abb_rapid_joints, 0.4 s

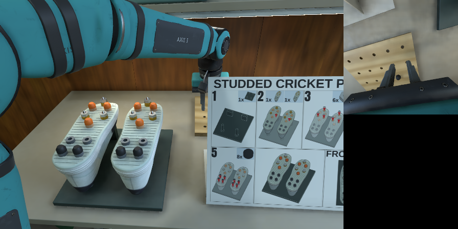R joints 49 7 100 2 66 -30, 519 -509 80, 10 -7 -99, 34 94 -3, 31. Base. Camera -83 -265 478, 82 -15 -55, -21 -98 -5
MoveAbsJ [48.7,7.0,100.3,2.1,65.5,-29.5], vmax, fine, tool0;
g_MoveTo 30.8;
Set_base [0.0,0.0,0.0];

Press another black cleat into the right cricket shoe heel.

MoveAbsJ [51.1,16.5,90.4,4.7,65.7,-34.9], vmax, fine, tool0;
Set_base [0.2,0.0,0.0];
